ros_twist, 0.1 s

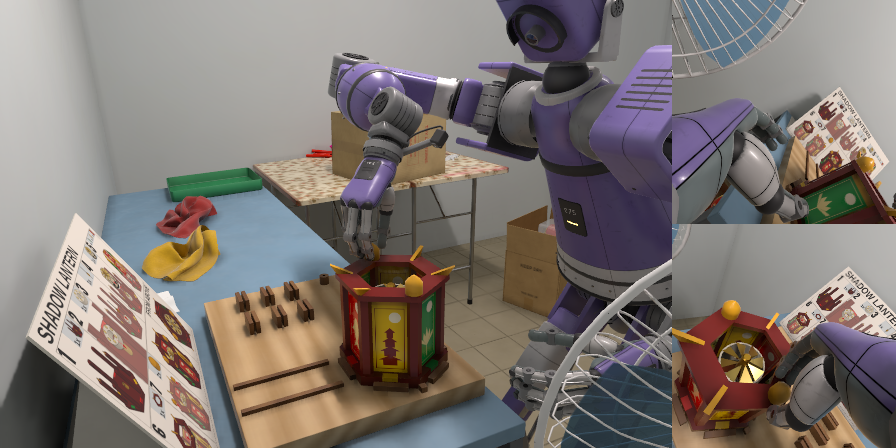R 439 -20 196, -1 0 -100, 85 53 -1, 34, tips 15 22 124, 24 71 125, 6 71 125, -10 40 66. L 340 229 113, 56 -82 -7, -81 -57 11, 70, tips 15 -4 124, 21 -89 126, 4 -89 125, -12 -90 122. Base. Camera 751 644 486, -33 -89 -32, -93 37 -5

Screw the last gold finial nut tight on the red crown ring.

right_twist: {linear: {x: 0.003, y: -0.001, z: -0.006}, angular: {x: 0.00, y: 0.00, z: 0.00}}
right_gripper: {position: 0.034}
right_thumb: {thumb_x: 0.000, thumb_y: 0.000, thumb_z: 0.000}
right_index: {index_x: 0.000, index_y: 0.000, index_z: 0.000}
right_middle: {middle_x: 0.000, middle_y: 0.000, middle_z: 0.000}
right_ring: {ring_x: 0.000, ring_y: 0.000, ring_z: 0.000}
left_twist: {linear: {x: 0.000, y: 0.000, z: 0.000}, angular: {x: 0.00, y: 0.00, z: 0.00}}
left_gripper: {position: 0.070}
left_thumb: {thumb_x: 0.000, thumb_y: 0.000, thumb_z: 0.000}
left_index: {index_x: 0.000, index_y: 0.000, index_z: 0.000}
left_middle: {middle_x: 0.000, middle_y: 0.000, middle_z: 0.000}
left_ring: {ring_x: 0.000, ring_y: 0.000, ring_z: 0.000}
cmd_vel: {linear: {x: 0.000, y: 0.000}, angular: {z: 0.00}}
